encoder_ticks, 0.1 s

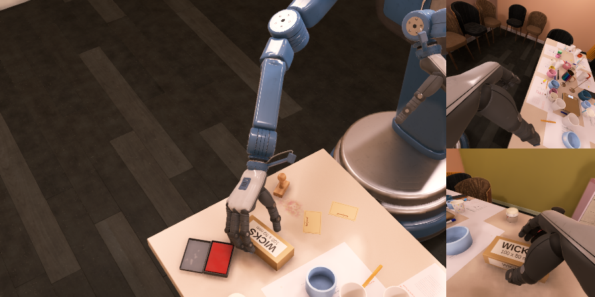R joints 69 -4 -83 40 61 -25 51, 959 259 48, 4 54 -84, 98 15 14, 96, tips 21 8 177, 30 125 178, 6 125 178, -18 126 173, -39 128 155. L joints -30 129 34 142 -97 101 33, 535 429 368, 65 24 -72, 52 -83 19, 136, tips 21 15 175, 30 -148 177, 6 -149 178, -18 -150 173, -40 -147 146. Torso joints 330. Camera 1569 1047 1508, -36 -58 -73, -82 57 -5
2829,2003,1104,2506,2739,1765,2627,96,21,8,177,30,125,178,6,125,178,-18,126,173,-39,128,155,1709,3518,2436,3667,946,3202,2426,136,21,15,175,30,-148,177,6,-149,178,-18,-150,173,-40,-147,146,330

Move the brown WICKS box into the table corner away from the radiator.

2825,1993,1089,2482,2754,1783,2616,96,21,8,177,30,125,178,6,125,178,-18,126,173,-39,129,155,1710,3518,2436,3668,946,3202,2426,136,21,15,175,30,-148,177,6,-149,178,-18,-150,173,-40,-147,146,330
